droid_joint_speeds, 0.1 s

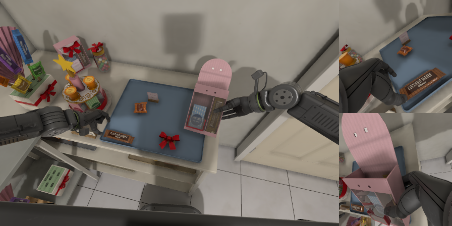R joints 42 62 -57 111 92 -51 90, 457 -138 163, -21 92 -34, 61 -15 -78, 42, tips 12 11 105, 18 66 105, 3 66 105, -11 66 102, -23 61 92. L joints 65 79 -102 118 40 -26 57, 424 275 65, -5 -20 -98, -97 23 0, 31, tips 12 -10 105, 12 -69 105, 5 -37 62, -8 -34 56, -18 -33 50. Torso joints 771. Base. Head 3 56. Camera 124 4 629, 56 3 -83, 6 -100 0

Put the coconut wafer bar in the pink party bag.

[0.00, 0.00, 0.00, 0.00, 0.00, 0.00, 0.00, 0.66, 0.000, 0.000, 0.000, 0.000, 0.000, 0.000, 0.000, 0.000, 0.000, 0.000, 0.000, 0.000, 0.000, 0.000, 0.000, -0.32, -0.17, 0.06, -0.24, -0.45, 0.17, 0.33, 0.68, 0.000, 0.000, 0.000, 0.000, 0.000, 0.000, 0.000, 0.000, 0.000, 0.000, 0.000, 0.000, 0.000, 0.000, 0.000, 0.000, 0.000, 0.000, 0.00, 0.00, 0.00]
